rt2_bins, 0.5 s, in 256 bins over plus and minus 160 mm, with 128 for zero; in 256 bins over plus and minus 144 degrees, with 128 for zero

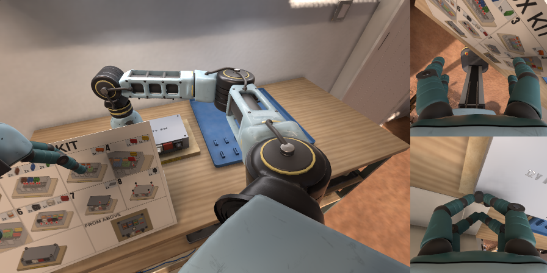R 487 -295 98, -8 3 -100, -34 -94 0, 11, tips 18 -13 130, 19 14 131, -19 5 127, -19 -4 127. L 408 -53 266, 0 0 -100, 0 -100 0, 112, tips 19 66 131, 19 -66 131, -19 -66 131, -19 66 131. Base. Head -59 45. Camera 95 -71 542, 36 -61 -71, -86 -51 0

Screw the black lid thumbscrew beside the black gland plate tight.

0 142 133 128 128 128 73 255 128 128 128 128 128 128 128 128 128 128 128 128 128 128 128 128 128 128 0 128 128 128 128 128 128 128 128 128 128 128 128 128 128 128 128 128
